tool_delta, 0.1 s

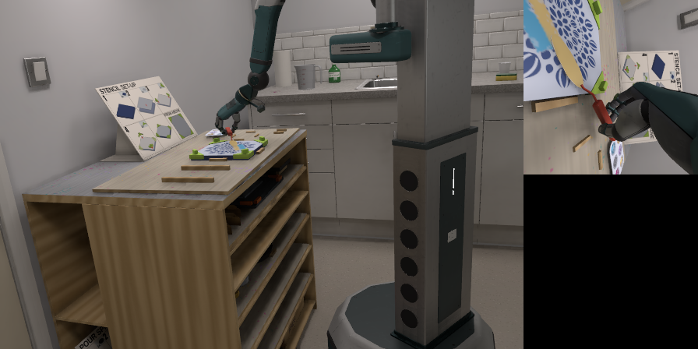R -155 319 1721, -11 85 52, -98 1 -22, 13, tips 15 32 125, 24 60 125, 6 59 125. Base. Camera 1227, -3 28 96, 100 9 0

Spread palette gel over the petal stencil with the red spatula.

R495504503501500501487t500519493i499494498m499488494 B500500500
